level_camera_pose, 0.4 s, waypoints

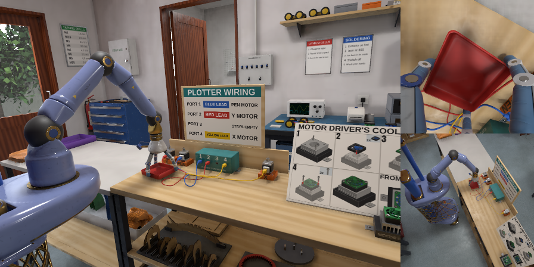R -226 455 1173, 1 100 0, 61 0 79, 140, tips 0 -72 148, 71 39 146, -71 40 146. Base. Camera 485, -1 24 97, 100 6 0
R443614543501600500561500579140t500500500i500500500m500500500 B500500500

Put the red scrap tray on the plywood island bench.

R444617543501600500561499579126t500510502i482493505m518493505
